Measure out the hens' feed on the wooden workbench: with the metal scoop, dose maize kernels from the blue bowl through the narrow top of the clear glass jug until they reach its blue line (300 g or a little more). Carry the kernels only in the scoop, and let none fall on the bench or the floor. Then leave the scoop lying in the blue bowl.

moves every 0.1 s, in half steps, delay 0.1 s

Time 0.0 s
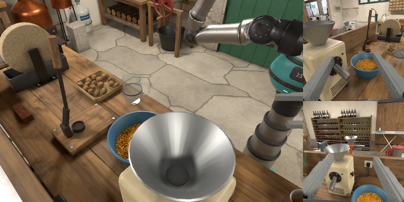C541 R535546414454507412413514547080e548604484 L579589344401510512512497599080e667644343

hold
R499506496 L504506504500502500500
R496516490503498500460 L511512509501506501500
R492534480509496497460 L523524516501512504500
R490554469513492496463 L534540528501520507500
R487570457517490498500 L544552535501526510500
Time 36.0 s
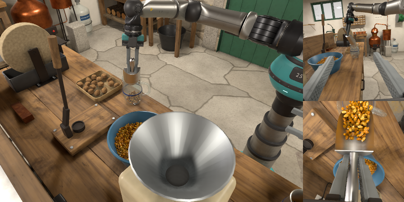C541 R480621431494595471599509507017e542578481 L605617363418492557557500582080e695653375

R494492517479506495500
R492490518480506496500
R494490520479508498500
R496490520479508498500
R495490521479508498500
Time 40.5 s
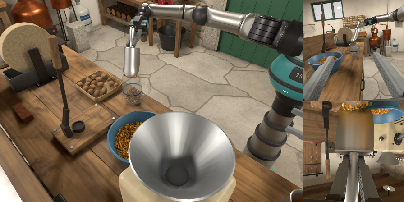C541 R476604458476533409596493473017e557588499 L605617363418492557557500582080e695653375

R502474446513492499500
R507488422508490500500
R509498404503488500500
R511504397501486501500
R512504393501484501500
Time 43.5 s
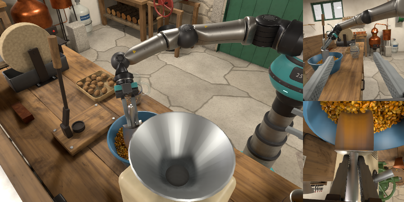C541 R486640374523564427595500530017e533588445 L605617363418492557557500582080e695653375

R510510488530486521500
R513510482529484519500
R516512482529484519500
R518514484528486521500
R517514486528486521500
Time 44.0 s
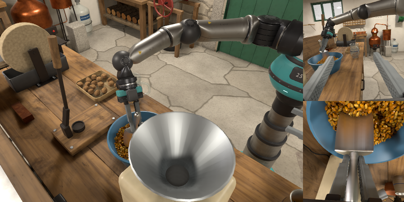C541 R490643370519585451589506545017e533581439 L605617363418492557557500582080e695653375

R517516486527484524500e505466473
R517518486526484525500e505472479
R519518491526484525500e505484485
R520520492525484524500e503492483
R519518494523484525500e503492486
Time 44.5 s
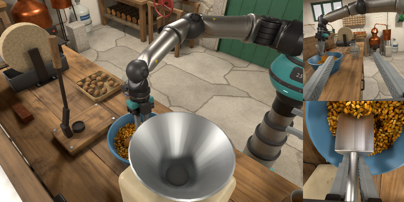C541 R496648367502598478578512561017e535574433 L605617363418492557557500582080e695653375

R519516496522484526500
R517512501522484526500e503490486
R517508503520482528500e502492490
R515506505519482526500e502496496
R515504508519482526500e502496493
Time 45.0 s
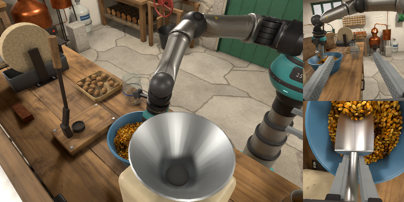C541 R501652366483598494565516574017e536572430 L605617363418492557557500582080e695653375

R515502508517482527500e500500494
R515494508516484529500e502496496
R514490509516486529500e503494492
R512488508517486530500e502502493
R512488508516486532500e502504490
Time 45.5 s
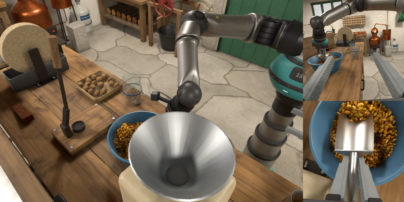C541 R505651369454589505545518587017e536571429 L605617363418492557557500582080e695652375

R511488509513486532500e502504490
R510484507513490532500e502510487
R508484506513492534500e502518482
R507484504513492534500e504520477
R506484503511494536500e507514472
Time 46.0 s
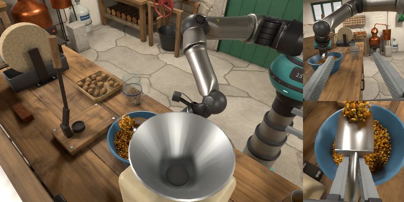C541 R508648371431572508531519593017e536573426 L605617363418492557557500582080e695653375

R504482504511494536500
R501480504511494536500
R496482507511494536500
R498486504510494531500
R521504496506496519500
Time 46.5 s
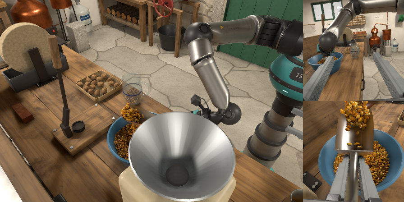C541 R508643372410544508518518597017e539577418 L605617363418492557557500582080e695653375

R536518491
R503500500
R466478510
R491496503
R537522490
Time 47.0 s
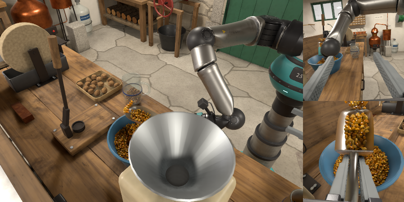C541 R509642372407536508515517598017e540578416 L605617363418492557557500582080e695653375

R539522489
hold
hold
hold
hold
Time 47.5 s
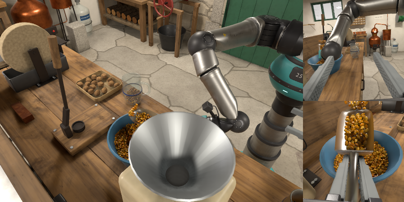C541 R514646371407536508515517598017e541581412 L605617363418492557557500582080e695653375

hold
R500498500499500499500
R501496499497502491500
R501494499495502483500e492480518
R500492497492502477500
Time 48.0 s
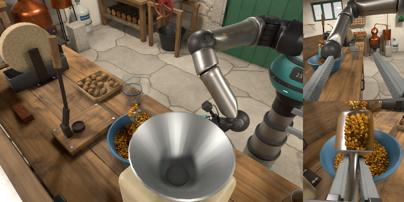C541 R514645371408539508516517597017e541580413 L605617363418492557557500582080e695653375

R497488497491504470500
R496486498491504467500
R491486505491506467500
R490486515493510471500
R486486532492516480500
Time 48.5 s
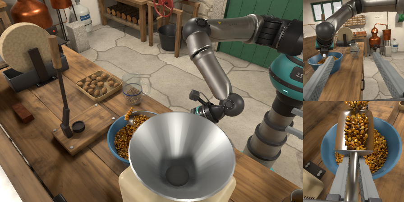C541 R513642371424564508525518595017e537574424 L605617363418492557557500582080e695652375

R485488552495522486500
R482492572499528493500e493492545
R480492584500532497500e494494549
R478492594500534500500e495498554
R474492595501536499500
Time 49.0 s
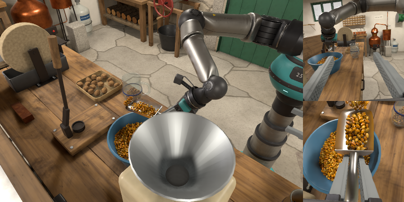C541 R508639386436574521548518586017e534572437 L605618363418492557557500582080e695652375

R473494597501536499500
R471492595501534499500
R471492590499532499500
R470492580496532496500
R471490557492530494500
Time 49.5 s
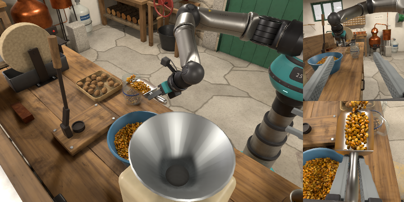C541 R500637412447575540574517565017e534573454 L605617363418492557557500582080e695653375

R472486534486526491500
R474484513481522488500
R475484499476520486500
R476482498474518486500
R479480501472516488500
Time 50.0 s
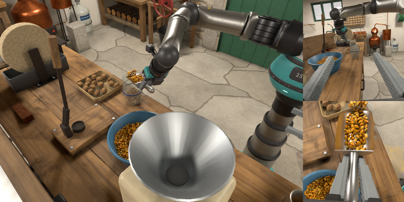C541 R491633420468587537590516540017e536574462 L605617363418492557557500582080e695653375

R480478505471514489500
R480478508471512489500
R481480512468510489500
R484480515468510489500
R485482519469510490500
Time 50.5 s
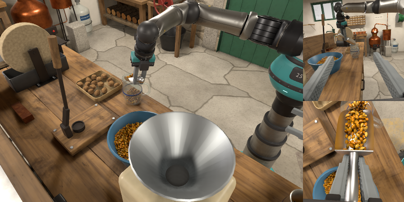C541 R486628422482597515596514526017e537574468 L605617363418492557557500582080e695653375

R484484521469510490500
R485484522468510492500
R488484522469508493500
R489486521472508493500
R491488519475508493500
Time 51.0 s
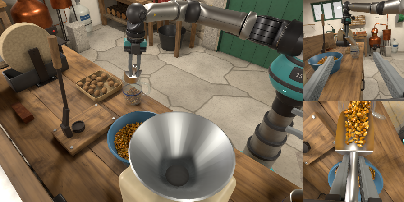C541 R482623428491599486599511513017e541577477 L605617363418492557557500582080e695653375

R489488521475506493500
R491488519475506496500
R492490518477508496500
R494490520479508495500
R492490518479506498500
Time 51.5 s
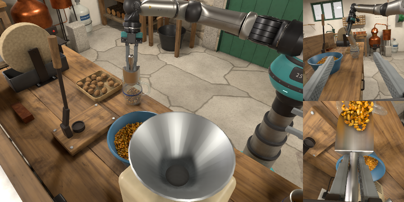C541 R479620433495592461600507502017e544579483 L605617363418492557557500582080e695653375

R494492520479506498500
R496490520479506498500
R494490520479508498500
R494490520479508498500
R495490524479508498500
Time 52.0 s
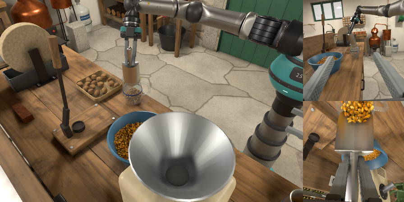C541 R477617438494583445600504495017e546581487 L605617363418492557557500582080e695653375

R496490525477508499500
R496490525477508499500
R498492527476508498500
R498492527475508499500
R499492528473510500500
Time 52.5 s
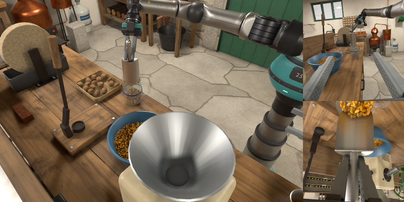C541 R476615445491569428599500487017e549583491 L605617363418492557557500582080e695653375

R500492530473510500500
R502494531472510502500
R502496534469510502500
R503498535467510503500
R504500534467510503500
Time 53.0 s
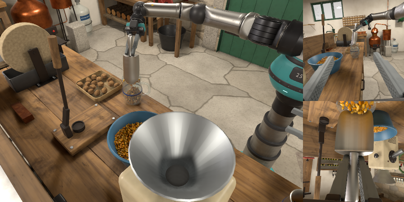C541 R476613455482544412597495477017e555587497 L605617363418492557557500582080e695653375

R505500531470508503500e512522508
R506500527473506503500
R505500520480506502500
R502500511489504502500
R501500504
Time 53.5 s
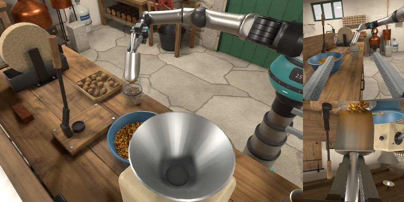C541 R477613462474521406596492472017e557592499 L605617363418492557557500582080e695653374

hold
R500500500499500499500
hold
hold
hold
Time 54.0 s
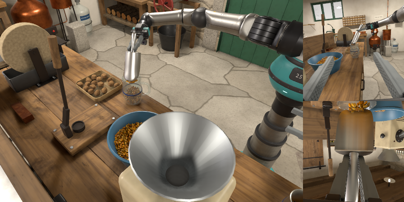C541 R477613463474520406596491472017e557592499 L605617363418492557557500582080e695653374

hold
hold
R500492497503500500500
R499484493506498500500
R499472490511498498500
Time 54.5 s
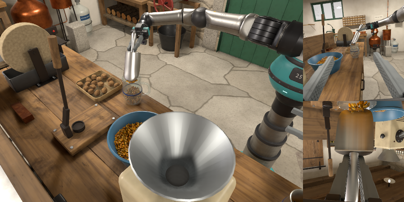C541 R477613462474521406596492472017e557591499 L605617363418492557557500582080e695653374

R498462486516498496500
R496456484516498496500
R496456479514498498500
R501466466514496498500
R506474448513492499500
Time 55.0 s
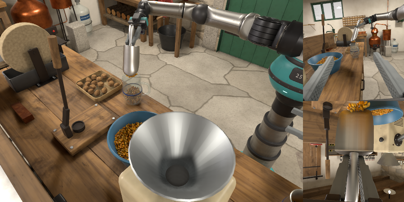C541 R476603458477534409596493473017e557587499 L605617363418492557557500582080e695653374

R511488424506488500500
R516498406503486500500
R521504399503486500500
R522504397503486500500
R522504395501484501500
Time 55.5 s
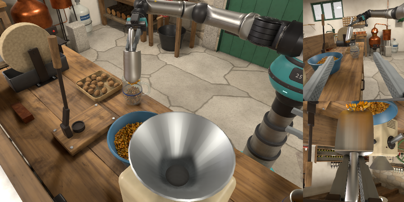C541 R480601436487541410598494483017e555586498 L605617363418492557557500582080e695653374

R522504395501484501500
R521504396503486500500
R522506395503486500500
R522504395503486500500e468486456
R521504396503484500500e465480451 Le501494504
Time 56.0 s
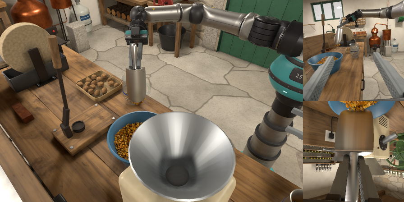C541 R487602407500543410600495497017e548584490 L605617363418492557557500582080e695653374

R522506397501484501500e467480444
R521506399501486501500
R520522410503488500500
R520542427501490501500
R519564444499490501500
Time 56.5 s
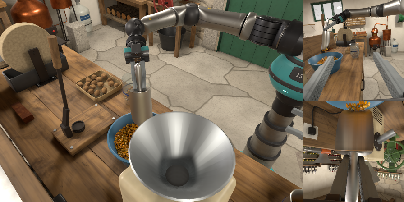C541 R493606379512545412599495511017e539580475 L605617363418492557557500582080e695653375

R516578458497490500500
R514582468499492499500
R512580475500494500500
R506570492499496501500
R497558508499496501500
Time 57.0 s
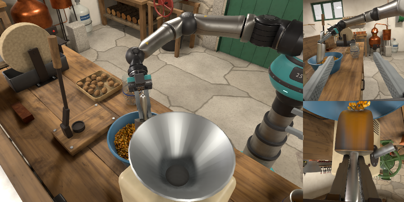C541 R498627368520544412598495520017e536586465 L605617363418492557557500582080e695653375

R491546525
R488538534504498502500
R486528538513498505500
R483520538520496506500
R486512532525492509500
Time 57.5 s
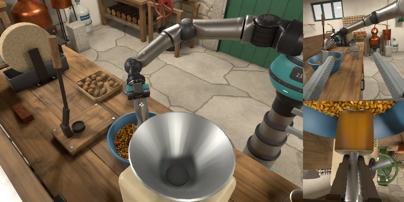C541 R495639375521548415597497522017e535589463 L605617363418492557557500582080e695653375

R491508522531488512500
R492508515533486515500
R494508508532486517500
R500508497531486518500
R505510490531486518500
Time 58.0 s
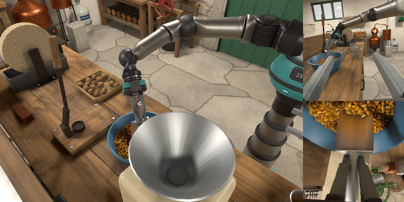C541 R493641379523571434594502534017e534584456 L605617363418492557557500582080e695653375

R508512485532484520500
R509512483530484521500
R509514483529486522500
R510514485529486522500e501468463
R512516486527484524500
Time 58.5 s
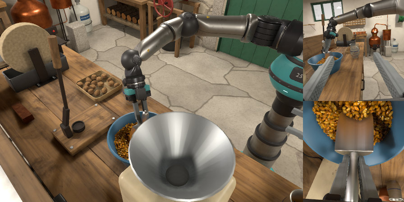C541 R496644375517588456588507547017e533579449 L605617363418492557557500582080e695653375

R512516486526484525500
R510518488526484525500
R512518489525484526500
R510518490525484526500e504494475
R510514493522484526500
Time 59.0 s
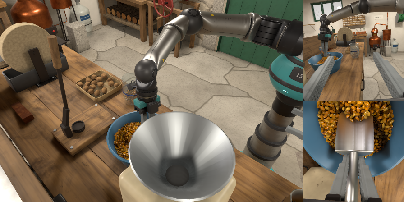C541 R500650371498598482576513564017e534572438 L605617363418492557557500582080e695653375

R509510495520482528500e502498482
R509506495520480528500
R510506499519482526500
R508502500517482527500e502498487
R508498500517482527500
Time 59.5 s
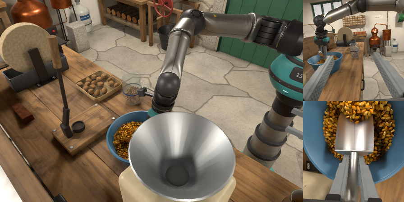C541 R503652370478598497562516577017e535571434 L605617363418492557557500582080e695653375

R510494499516484529500
R513490499517484530500e503500483
R514488498516486532500e502508485
R513488499515486530500e504502480
R510486502515488530500e504506480
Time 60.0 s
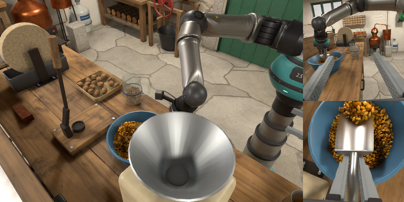C541 R506651370451587505543519588017e536571430 L605617363418492557557500582080e695653375

R508486503514490533500e502516482
R508484503513492534500e502520479
R507482502511492536500
R507482502511492536500
R504482504511494536500
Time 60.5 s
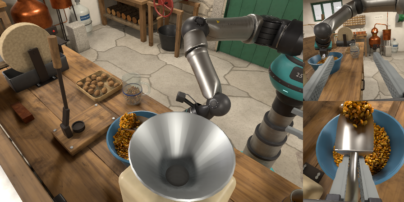C541 R508647371426567508528519594017e537574424 L605617363418492557557500582080e695652375

R500482506511494536500
R496482507511494536500
R498484504510494531500
R521504496506496519500
R536520491
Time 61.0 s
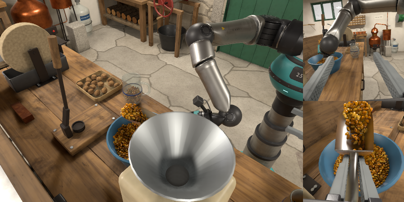C541 R509642372407537508515517597017e540578414 L605617363418492557557500582080e695652375

R504502499
R466478510
R491494505
R536522491e512516472
R537520487e512518472
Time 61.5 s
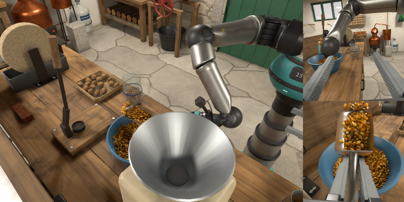C541 R509643372407537508515517598017e540578415 L605617364418492557557500582080e695652375

R513506496e505508490
Re500498500
hold
hold
hold
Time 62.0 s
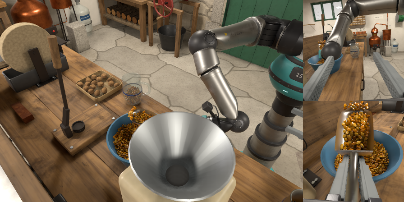C541 R514646371407536507514517598017e542580411 L605617363418492557557500582080e695653375

hold
hold
R500498500499502499500
R501496499497502491500
R501494499495502483500
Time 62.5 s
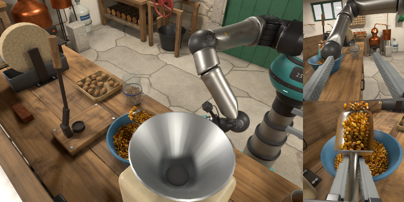C541 R514645371408539508516517597017e541579412 L605617363418492557557500582080e695653375

R499492499492502477500
R497488497491504470500
R496486498491504467500
R493484504491506470500
R490486515491510473500
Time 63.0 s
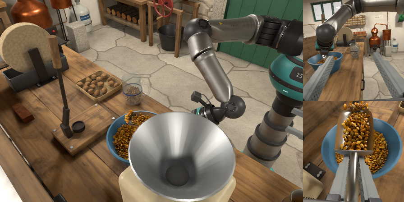C541 R513643370422562507524518595017e538574421 L605617363418492557557500582080e695652375

R488488534494516479500
R485488552495522486500e491488546
R482490572497528494500e493490548
R479492586500532497500e493496551
R478492591501534499500e494500552
